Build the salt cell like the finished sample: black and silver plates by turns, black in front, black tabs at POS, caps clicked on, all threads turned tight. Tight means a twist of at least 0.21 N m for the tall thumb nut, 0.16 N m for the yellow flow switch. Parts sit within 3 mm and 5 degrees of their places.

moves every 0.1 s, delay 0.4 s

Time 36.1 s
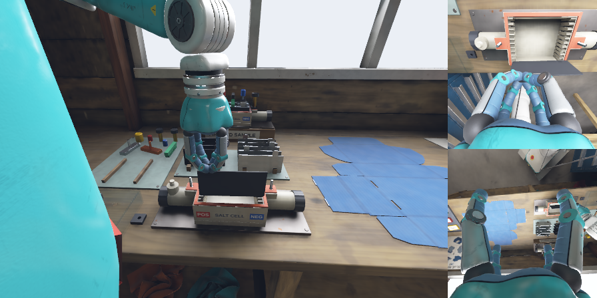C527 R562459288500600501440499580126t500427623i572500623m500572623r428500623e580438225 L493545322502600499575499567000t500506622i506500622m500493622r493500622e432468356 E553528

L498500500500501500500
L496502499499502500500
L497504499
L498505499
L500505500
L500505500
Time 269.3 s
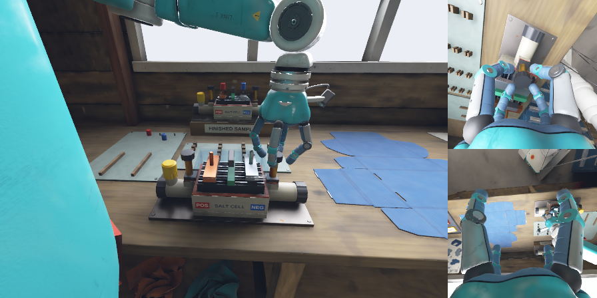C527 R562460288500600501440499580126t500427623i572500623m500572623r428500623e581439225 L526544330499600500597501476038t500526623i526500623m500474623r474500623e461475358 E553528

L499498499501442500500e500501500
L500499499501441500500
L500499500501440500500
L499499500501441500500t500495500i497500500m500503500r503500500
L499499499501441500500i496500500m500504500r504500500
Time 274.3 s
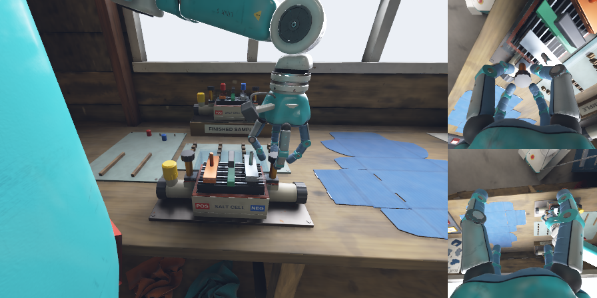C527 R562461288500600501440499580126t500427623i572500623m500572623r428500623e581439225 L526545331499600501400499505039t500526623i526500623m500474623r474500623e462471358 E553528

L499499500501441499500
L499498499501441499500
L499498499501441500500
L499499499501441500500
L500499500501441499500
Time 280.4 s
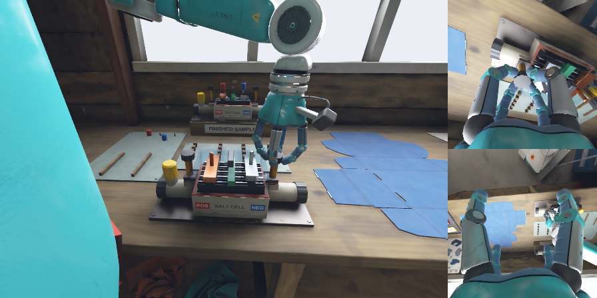C527 R562460288500600501440499580126t500427623i572500623m500572623r428500623e581439225 L525545330499600501452500412021t500517622i518500622m500483622r484500622e462472358 E553528

L501497499500527500500
L501497499500528500500
L500497499500528500500
L500497499500528500500
L500497499500528500500
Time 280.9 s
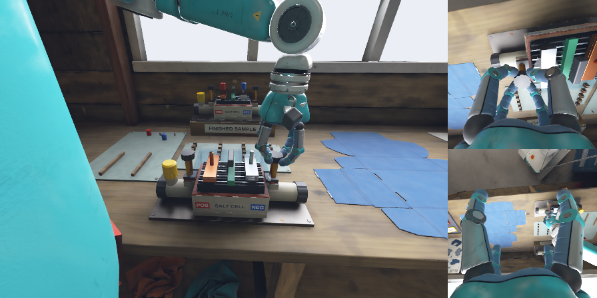C527 R562460288500600501440499580126t500427623i572500623m500572623r428500623e581439225 L525545330499600500414499448021t500517622i518500622m500483622r484500622e462471358 E553528

L500497499500528500500e501495500
L500497499500527501500
L500497499500517501500
hold
hold
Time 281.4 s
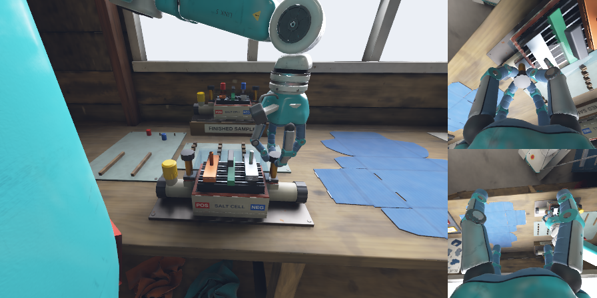C527 R562460288500600501440499580126t500427623i572500623m500572623r428500623e581439225 L525545330499600501400499497021t500517622i518500622m500483622r484500622e462471358 E553528

Lt500482490i472500483m500527483r528500482
Lt500493497i489500495m500510495r511500495
Lt500501500i501500500m500499500r499500500
Lt500502500i502500500m500498500r498500500
Lt500503500i502500500m500497500r497500500
Lt500503500i503500500m500496500r497500500
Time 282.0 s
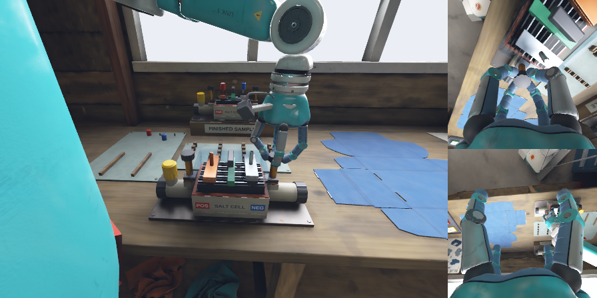C527 R562460288500600501440499580126t500427623i572500623m500572623r428500623e581439225 L526545330499600501403498522022t500518622i518500623m500483622r483500623e463470357 E553528

Lt500505500i505500500m500494500r494500500
L499499500
Lr496500500
hold
hold
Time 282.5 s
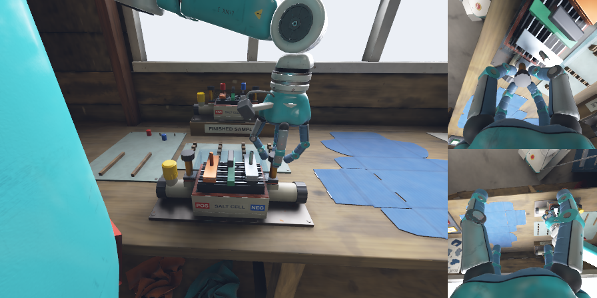C527 R562460288500600501440499580126t500427623i572500623m500572623r428500623e581439225 L526544330499600501403499523031t500522623i522500623m500479622r479500623e463470357 E553528

Lm500499501r499500500
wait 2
L499499499500498500500
L499499499500487499500
L500499499500474499500
L500498500501462500500
L499499500501453500500
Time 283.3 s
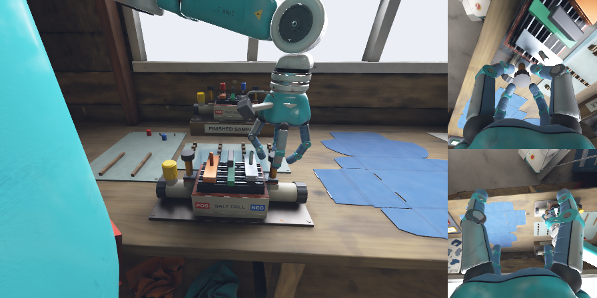C527 R562460288500600501440499580126t500427623i572500623m500572623r428500623e581439225 L526545331498600501403498522039t500526623i526500623m500474623r474500623e463470357 E553528

L499499499501450499500
L499498499501449499500
L499498500501448499500e500499500
L500499500501448500500
L500499499501449500500
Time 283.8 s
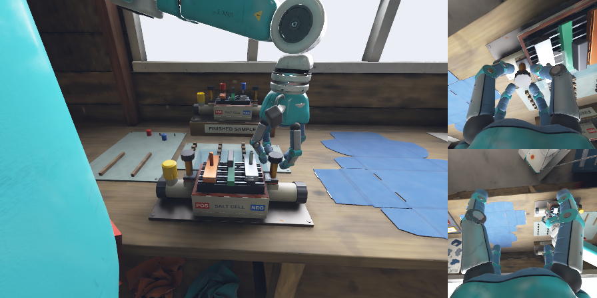C527 R562460288500600501440499580126t500427623i572500623m500572623r428500623e581439225 L526545330499600501412499452039t500526623i526500623m500474623r474500623e462471358 E553528

L499498499501449499500
L499498499501449499500
L499499500501450499500t500497501i496500500m500505500r504500500
L499499500501457499500t500496501i495500500m500506500r505500500
L499499500501467500500t500496500m500506500r505500500
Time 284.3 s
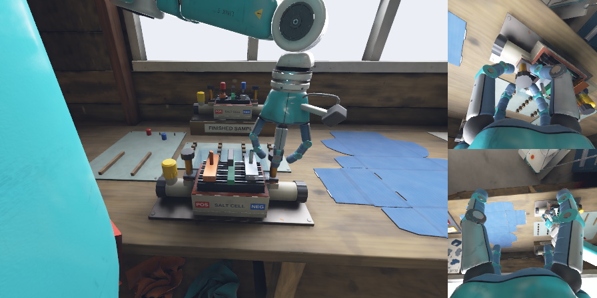C527 R562460288500600501440499580126t500427623i572500623m500572623r428500623e581439225 L526544330498600501481500402039t500526623i526500623m500474623r474500623e462471358 E553528

L500499499500482500500t500494500i495500500m500506500r505500500
L500499499500494500500t500494500i495500500m500506500r505500500
Lt500495500i495500500m500506500r503500500
Lt500500499i495500500m500501499r500500499
Lt500493497i493500497m500510495r509500496
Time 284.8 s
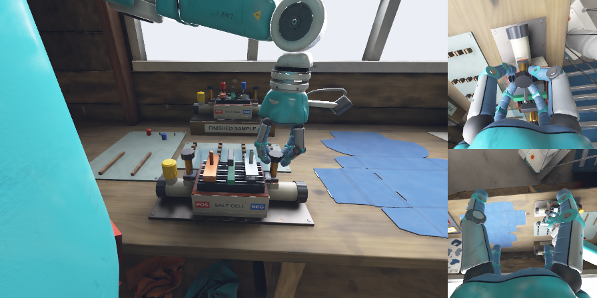C527 R561460288500600501440499580126t500427623i572500623m500572623r428500623e581439225 L526544331498600501554502416029t500522623i521500623m500479624r478500623e461473358 E553528

Lt500482491i479500488m500525486r524500487
L499498499500502500500t500478488i473500482m500530481r530500482
L499498499500512500500
L499498499499522500500
L499498499499527500500t500477486i472500480m500531478r532500479e501494500
L499498499500527500500t500475484i469500477m500534475r534500476
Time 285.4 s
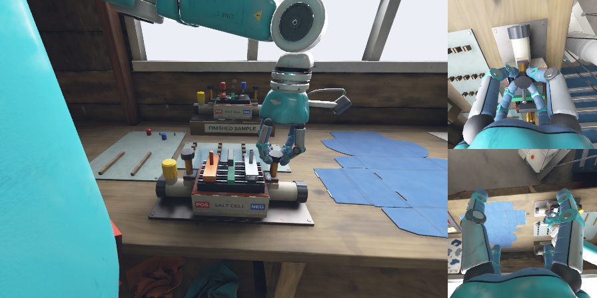C527 R562460288500600501440499580126t500427623i572500623m500572623r428500623e581439225 L526544331498600501555501417022t500518623i516500623m500483623r481500623e462473358 E553528

L499497499500521500500t500473482i467500474m500537472r537500473
L499497500500514500500
L499499500500494500500r536500473
hold
hold
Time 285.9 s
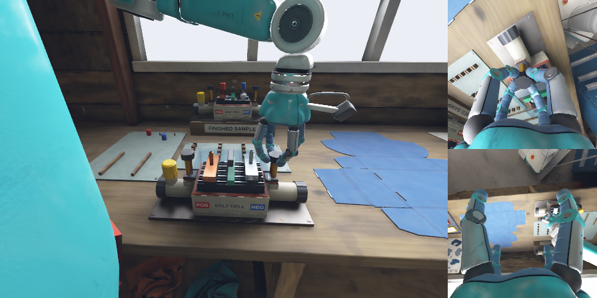C527 R562460288500600501440499580126t500427623i572500623m500572623r428500623e581439225 L526545330499600501516501401021t500517623i516500622m500483623r481500623e462472358 E553528

L499498499
hold
Lt500484492i479500488m500523487r523500488
Lt500498499i498500499m500503499r503500499
Lt500501500i501500500m500499500r499500500
Lt500502500i502500500m500498500r498500500
Lt500503499i503500499m500497499r497500499
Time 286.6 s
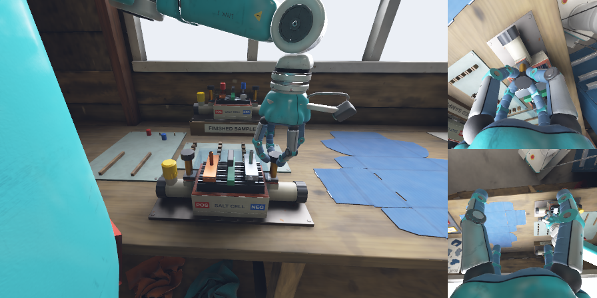C527 R562460288500600501440499580126t500427623i572500623m500572623r428500623e581439225 L526545330498600500521501402022t500518623i516500622m500483623r481500623e462472358 E553528

Lt500506499i506500499m500493499r494500499
Lt500506500i507500500m500493499r494500500
Lm500495500r497500500
Lt500501500i503500501
hold
L500495500
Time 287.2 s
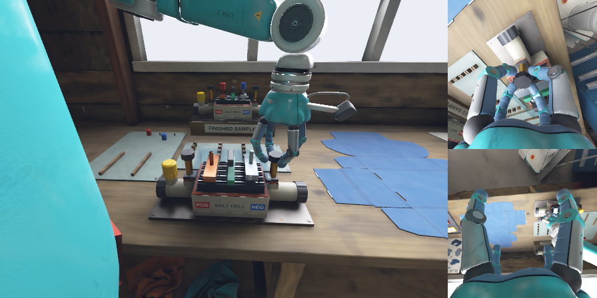C527 R562460288500600501440499580126t500427623i572500623m500572623r428500623e581439225 L526545330498600500521501402033t500524623i522500622m500477623r476500623e462472358 E553528

L499487500
L496479499501494500500
L489475499501480499500
L482479500500465499500
L476489501500453499500
L472498501501446499500
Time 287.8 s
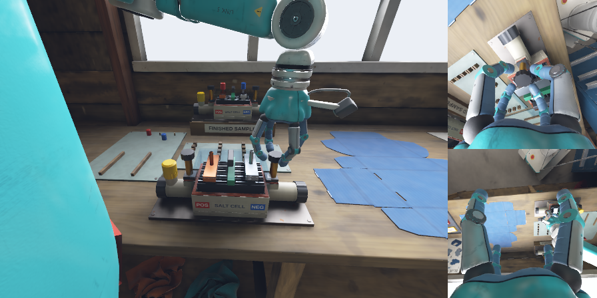C527 R562460288500600501440499580126t500427623i572500623m500572623r428500623e581439225 L526542331498600500521501402038t500526623i526500623m500474623r474500623e462471358 E553528

L471501501501443499500e474493499
L471500501500442499500
L472500500500442499500
L471501500500442500500
L471500501500442500500
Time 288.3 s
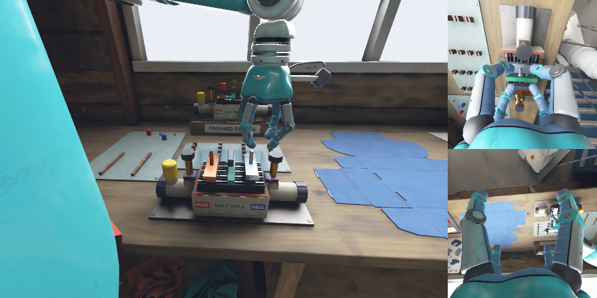C527 R562460288500600501440499580126t500427623i572500623m500572623r428500623e581439225 L516535331500600501579501438038t500526623i526500623m500474623r474500623e451466358 E553528

L472500501500442499500
L472500501500442499500
L472500501500443499500
L471501501500442500500
L473505501499447500500
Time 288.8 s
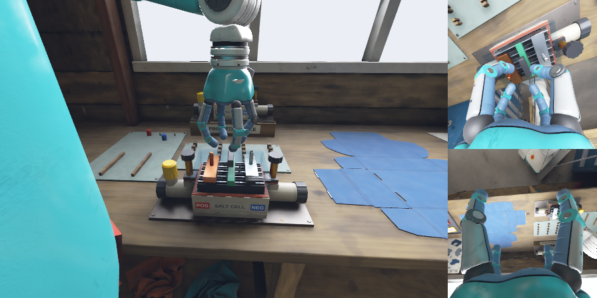C527 R562460288500600501440499580126t500427623i572500623m500572623r428500623e581439225 L500536332500600500591500541038t500526623i526500623m500474623r474500623e435463357 E553528

L478512501500456500500
L485515500500469500500e493498496
L493514500500485500500
L498509500500496500500
L499504499500499500500
